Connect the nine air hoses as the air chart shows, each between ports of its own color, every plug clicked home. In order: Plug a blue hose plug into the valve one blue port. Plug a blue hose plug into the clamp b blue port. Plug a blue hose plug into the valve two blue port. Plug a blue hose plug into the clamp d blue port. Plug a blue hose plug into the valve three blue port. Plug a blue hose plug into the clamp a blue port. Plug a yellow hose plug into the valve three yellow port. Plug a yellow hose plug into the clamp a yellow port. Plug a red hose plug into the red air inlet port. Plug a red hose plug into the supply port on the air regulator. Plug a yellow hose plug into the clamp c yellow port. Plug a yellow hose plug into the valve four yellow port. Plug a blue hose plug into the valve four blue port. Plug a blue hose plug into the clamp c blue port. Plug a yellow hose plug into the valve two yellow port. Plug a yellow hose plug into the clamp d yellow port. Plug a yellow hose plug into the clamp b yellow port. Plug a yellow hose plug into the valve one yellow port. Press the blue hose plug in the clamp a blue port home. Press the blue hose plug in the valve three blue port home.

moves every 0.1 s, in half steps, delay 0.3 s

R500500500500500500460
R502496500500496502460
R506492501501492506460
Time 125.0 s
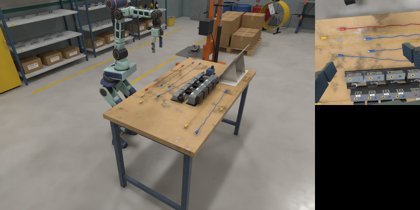C532 R496653714500600500540499592138e419587757

R514500504504484511460
R523516506506476515460
R531534509505472519460
R535546511503470521460
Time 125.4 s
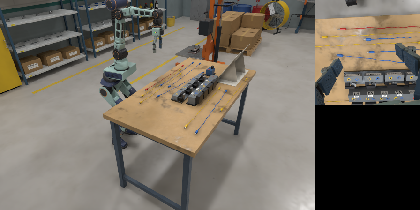C532 R497652714497600501536500593109e421587756

R533552509503470521460
R531554509503470521470
R529554509501470520500
R531554509499468520500
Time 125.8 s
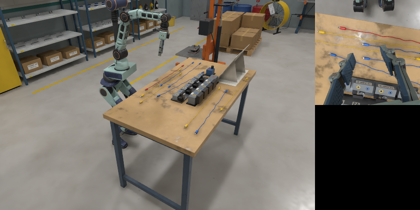C532 R504660716482598502514500599051e433591749

R531554507499470520500
R529554507497470520500
R529554507495470519500
R529552507495470519500
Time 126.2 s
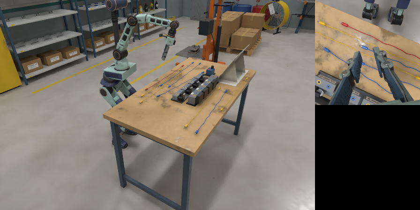C532 R510671718466594497491500600028e448597744

R529554507493470519500
R527552506493470519500
R527550506491470517500
R528554504489468517500
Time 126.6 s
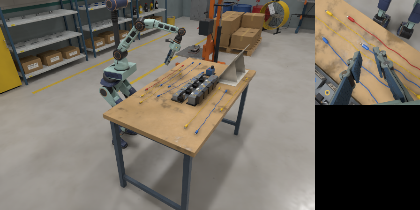C532 R517683719454588485468500595028e462606743

R526552504489470517500
R526552504487470518500
R524552502487470516500
R522554501485468516500
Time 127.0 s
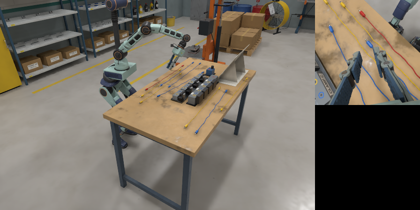C532 R523695721448579468447500585028e473616746

R518552499484470514500
R516552500484470514500
R512552498486474512500
R507550495491480507500
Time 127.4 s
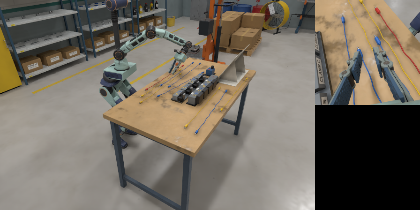C532 R528707721448567448429500571028e482626752

R503542492493488503500
R501530494
R500516498500498500500
hold
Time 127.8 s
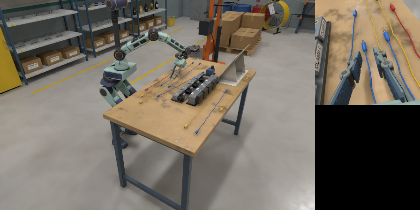C532 R530718720453558433418500558028e487632757

R500500500
hold
R500500500500500500495
R495502493
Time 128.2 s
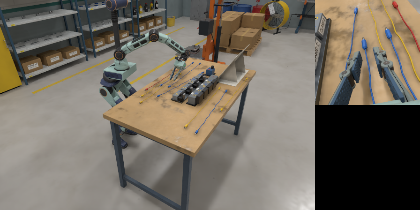C532 R530721719454557432417500556028e488635758

R491502480
R483504465500502500500
R479508452
R479514454
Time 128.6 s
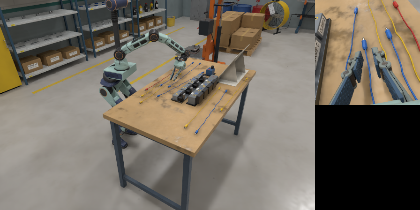C532 R529721718454557432417500556023e488634758

R483520467
R489522482e499504482
R493518491
R496512497
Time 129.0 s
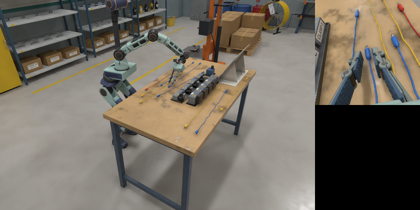C532 R525724709453557433418500557023e487632753

hold
hold
hold
R500502498
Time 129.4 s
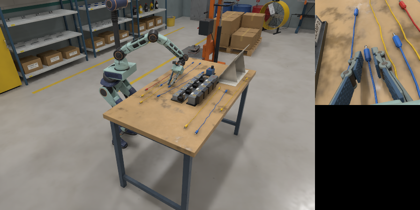C532 R524727707453557433418500557023e487634751

R499504496502500500500
R497506493
R497508495
R499508496
R499506496
R497506493
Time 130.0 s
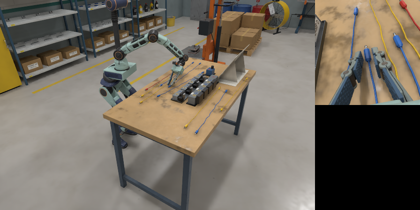C532 R524728706453558433418499557023e487634750

R497508493
R497508495
R500500500
hold
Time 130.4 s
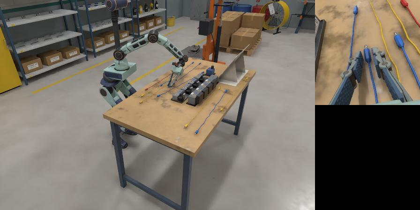C532 R523730705453558433418500557023e487634750

hold
hold
hold
hold
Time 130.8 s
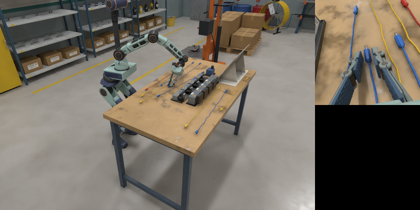C532 R523730705453558433418500557023e487634750

R500500500500500500476
hold
hold
hold
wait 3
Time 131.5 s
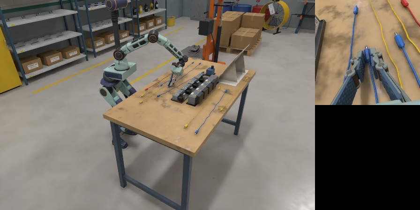C532 R523730705453558433418500557013e487634750

hold
R500492500505504497500
R502482502509508493500
R506474501514516486500
R512468500519520483500
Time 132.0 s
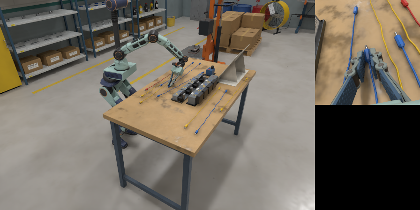C532 R523730705453558433418500557013e487634750

R518468499523522481500
R522470499521522479500
R529474498521524479500
R533474497520524477500
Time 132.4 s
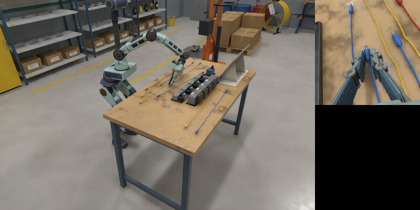C532 R524724706453568445424501565013e483629745

R537474498520524477500
R537474498518522476500
R539474498516522474500
R541472498514524472500
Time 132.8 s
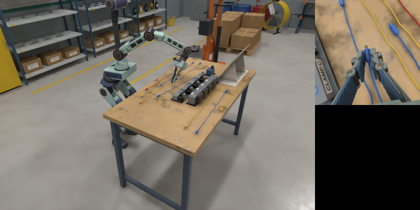C532 R531718705457584465438500578013e480627738

R543472497514524474500
R545472497512524474500
R549470497510526471500
R549468497510524473500
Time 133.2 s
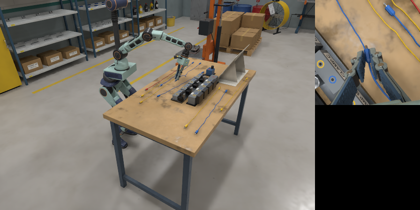C532 R539712705470594483453500588013e476626733

R553470496509524471500
R557474497507524471500
R561474497507524471500
R565478496505526470500
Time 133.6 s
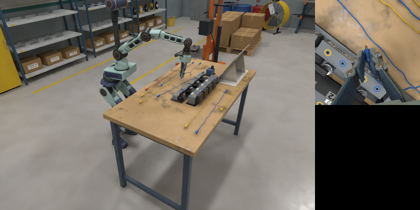C532 R550705704488599496470500595013e474625729

R568482492503526470500
R570484493501526470500
R574486493501524470500
R576488491499524469500
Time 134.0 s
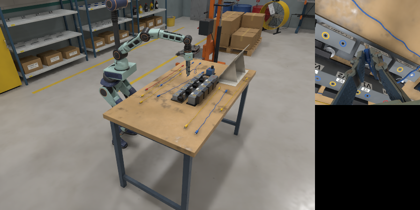C532 R563699704509600501489500599013e473624728

R576492491497526469500
R576496493494526471500
R576502491492524470500
R574510493492522470500
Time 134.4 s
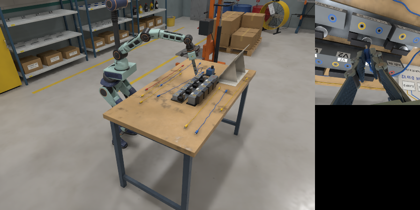C532 R579696702530595498508500600013e474625728

R564522494493518477500
R550530493495514483500
R531528497496508489500
R514520498
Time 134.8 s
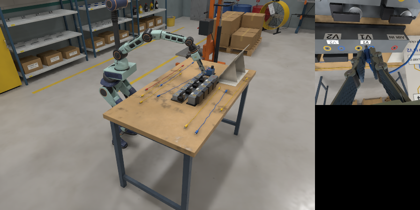C532 R596696700548586487527500596013e478627732

R504512499
hold
hold
hold
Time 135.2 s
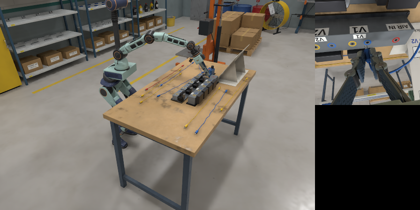C532 R604702699554582481534500594013e481632735

R502502500
R506504501
R508506501
R508504499
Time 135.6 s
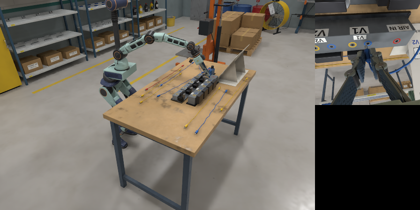C532 R604703699554582481534500594013e482632735

R506506499
R508506501
R508506501
R504504501
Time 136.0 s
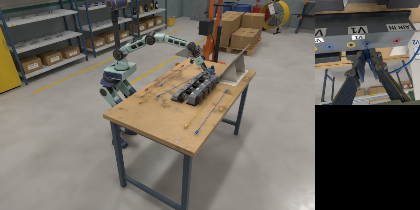C532 R605704699554582481534500594013e483634735

R500506500
R500510500
R500512500
R500512500
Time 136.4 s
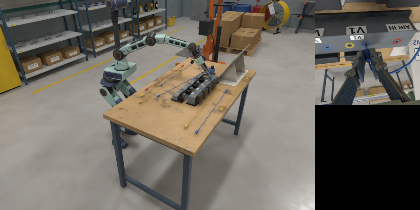C532 R606705699554582481534500594013e484636735

R498510500
R498514500
R498516500
R498518500
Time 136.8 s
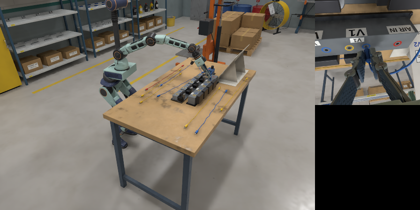C532 R607707699555581480534500594013e484637735

R498520500
R498520500
R498524500501500504500
R498528500
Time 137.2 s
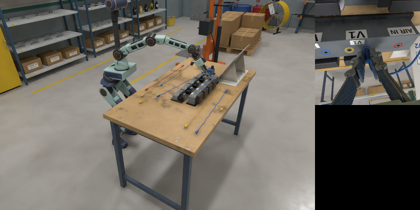C532 R607708699555581480534500594013e484637734

R498532500
R498534500
R498534502
R498538502
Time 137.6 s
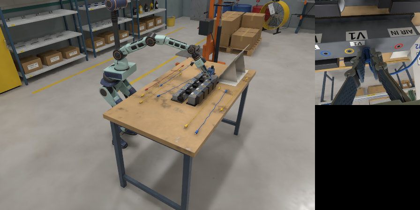C532 R607710699555581480534500594013e484637734

R498544502
R498548502
R504506499500500502500
hold
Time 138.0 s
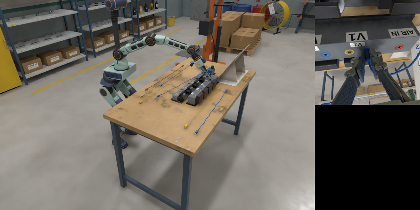C532 R607710699556580480534500594013e484637734

hold
hold
hold
hold
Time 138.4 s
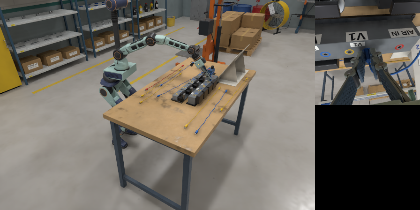C532 R607710699556580480534500594013e484637735

R502502500
hold
hold
hold
R500500500
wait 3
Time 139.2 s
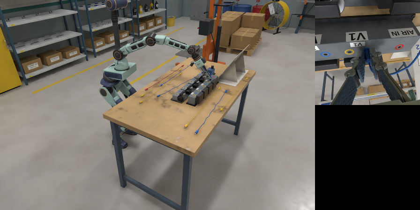C532 R607710699556580480534500594013e484637735

R500500500500500500516
hold
hold
hold
hold
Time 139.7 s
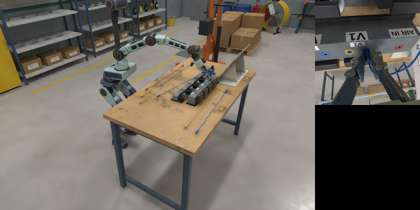C532 R607710699556580480534500594017e484636735

R495494503
R489482506502502500500
R475466518503510505500
R461458532503520509500
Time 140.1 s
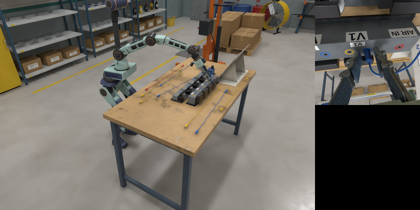C532 R607710699556580480534500594029e484636735

R456464552504526513500
R454480562508530515500
R455494566511532518500
R459500567511532518500
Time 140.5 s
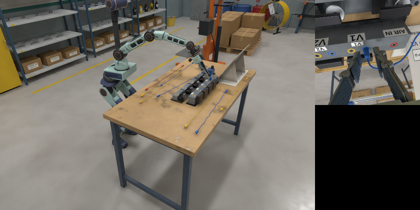C532 R600702705551583476543500590029e481629739

R461504567513532518500
R463508567515532519500
R463508567516530517500
R463510567518530517500
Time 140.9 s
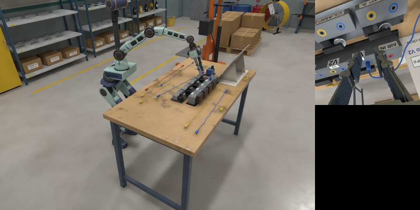C532 R591701719534590473563499578029e481624751

R466508566520530517500
R468510566522530516500
R470512564522528516500
R472510562522528514500
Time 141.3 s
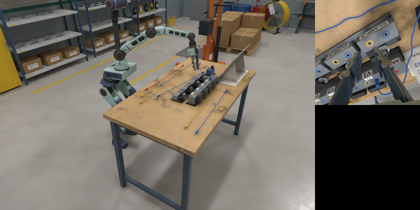C532 R583702734517596480579499561029e483626756

R474512563524528512500
R476510565525526510500
R482510564525526510500
R488510565527526510500
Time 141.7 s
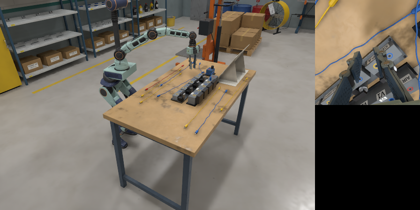C532 R576705748504600493591499542029e486630758

R496510564527526508500
R500510563528526504500
R507512560528526502500
R513510563528526502500
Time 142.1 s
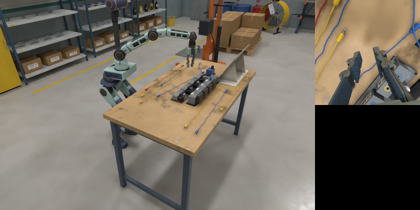C532 R573706762497599513597500523029e487632758

R519510560528524502500
R523510558528524500500
R526510555529526498500
R528508555529526496500
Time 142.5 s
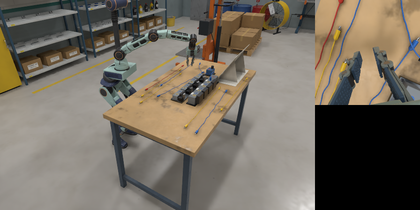C532 R575709776499594533600500504029e488634756

R530510553527526494500
R533510552527526494500
R533510550528524492500
R533512548528524490500
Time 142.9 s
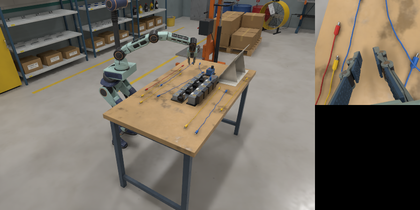C532 R581711788508585552599500484029e489636754

R533514548526526488500
R533514548526526488500
R533516548526524488500
R534522544524524486500
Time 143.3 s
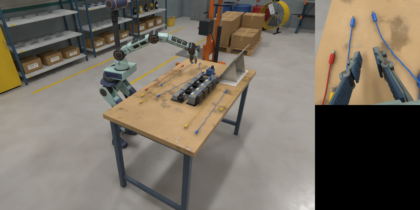C532 R588713799524572565594500466029e488636751

R530528539520520487500
R527530535514516488500
R520528525507510493500
R512522516503506496500
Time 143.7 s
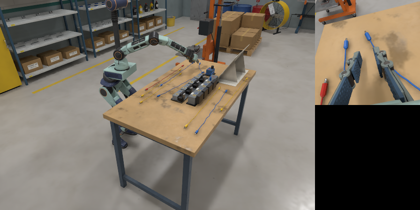C532 R596717809542556572586501449029e489638746

R505514509502502498500
R502506502
hold
hold
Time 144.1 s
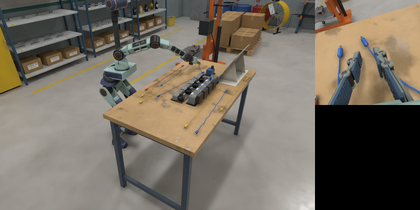C532 R600723814549550571582500443029e491645744

R501502504498500500504
R509502520
R521504538500502500500
R529506551500504500497
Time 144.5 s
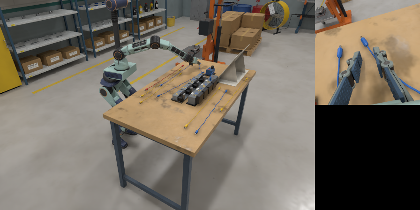C532 R600723814549550572582500443029e491646744

R530506553498506500500
R525512546
R521518536500504500500
R515522519
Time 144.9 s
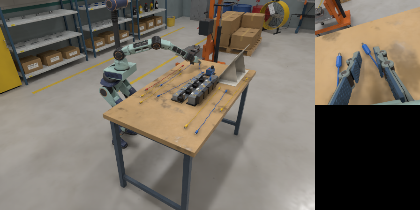C532 R605724823550550570581500442030e494649750

R510522512
R505518507
R503512507
hold
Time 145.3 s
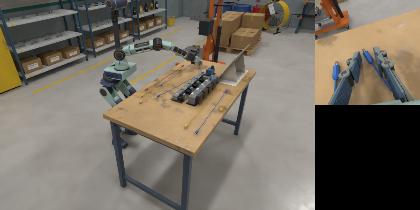C532 R609728830552551569580500440030e496654758

hold
R501510504498500500470
hold
hold
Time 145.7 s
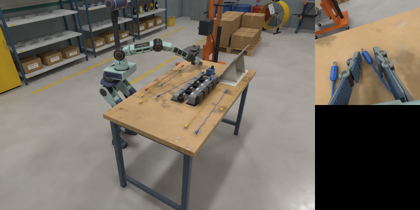C532 R609729830552550569580500440030e497657759

hold
hold
hold
hold
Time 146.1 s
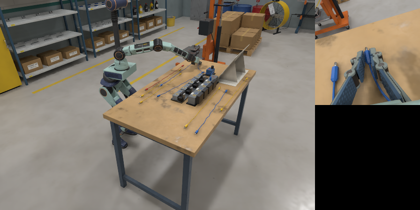C532 R609729831552550570580500440013e497657760

hold
R502490490498498502500
R503470482494494501500
R505438468488488498500
R505418452484484496500
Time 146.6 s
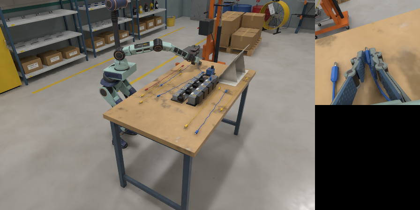C532 R609729831552550569580500441013e497657760

R505414438479482491500
R506420432476482486500
R506426432475484480500
R506434434473486478500
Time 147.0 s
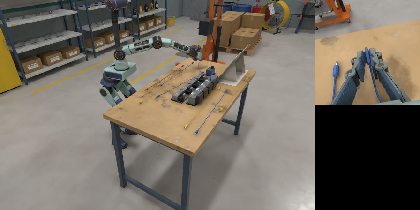C532 R610715822546556569585492449013e495651761

R504436434473486476500
R502440438473488478500
R502446438471492477500
R500446437469494477500
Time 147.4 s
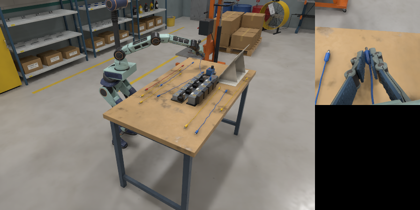C532 R611699808548562562588469463013e492642758

R496446435467494481500
R495448430464496484500
R491454428465498489500
R487456425463498490500
